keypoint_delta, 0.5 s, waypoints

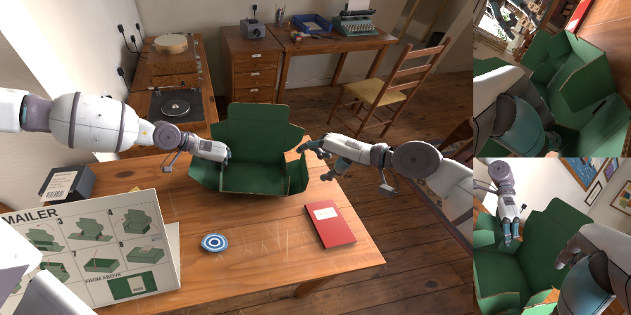R 239 503 423, -33 90 27, -64 -43 64, 61, tips 21 2 153, 21 114 155, 8 54 93. L -52 609 516, 24 89 38, -97 21 14, 0, tips 20 -47 152, 26 -63 155, 9 -56 78. Base. Head 29 48. Camera 1439, 0 75 66, 100 0 0

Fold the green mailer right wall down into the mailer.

R522498496499498507492501486t500501500i500500500m500499500 L501504502500501497500501497t507475490i504527488m500501501 B500500500 E499499
